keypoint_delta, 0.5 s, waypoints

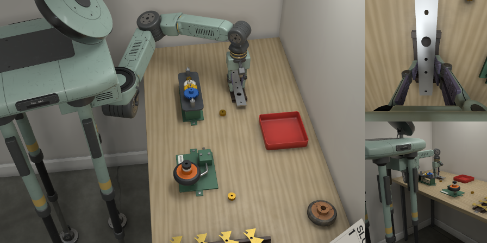R 159 1307 1442, 0 100 0, -100 0 -9, 35. Base. Camera 1337, -3 72 69, 100 4 0

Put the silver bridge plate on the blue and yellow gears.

R461429486490501498512501501 B500500500
